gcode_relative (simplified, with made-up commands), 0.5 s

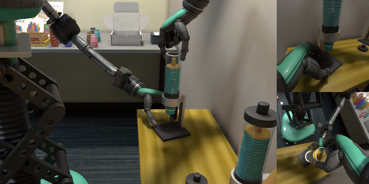R 446 -246 256, 3 -18 -98, -43 88 -17, 26, tips 17 18 124, 17 74 125, 6 45 63, -10 43 56, -22 42 50. L 434 -221 31, -4 -71 -70, -89 34 -29, 40, tips 17 -20 124, 21 -75 125, 4 -75 125, -13 -76 122, -27 -78 109. Camera 76 -888 456, 35 85 -39, 93 -37 1

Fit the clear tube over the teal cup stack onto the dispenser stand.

T1 G91 G1 X1.6 Y-2.1 Z-0.5 A-0.4 B0.0 C-54.2 S10.8
T2 G91 G1 X0.1 Y0.0 Z0.0 A0.0 B0.0 C0.0 S55.3
T2 M100 (thumb) -2.1 0.8 -0.8
